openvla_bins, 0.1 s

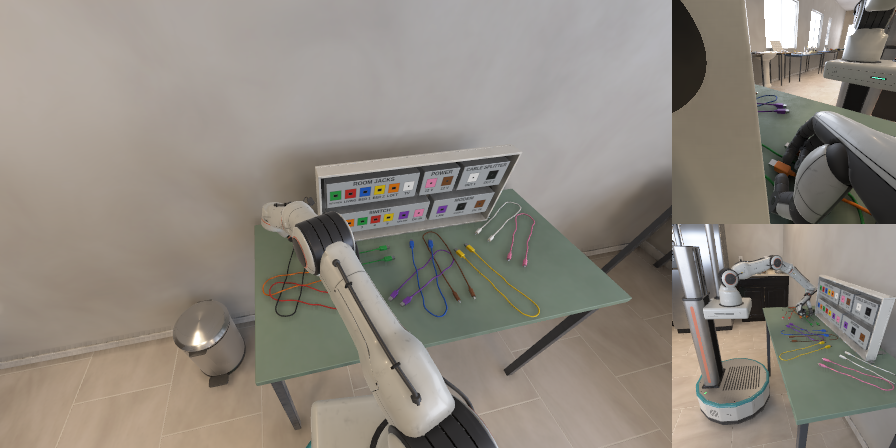R 23 138 1002, 51 41 75, 54 53 -66, 8, tips 24 45 154, 25 88 157, 9 62 105, -14 57 94, -30 55 85. Base. Camera 801, 0 -72 -70

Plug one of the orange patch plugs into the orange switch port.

128 128 128 128 128 128 11 128 130 128 128 126 128 128 128 128 128 128 128 128 128 128 128 128 128
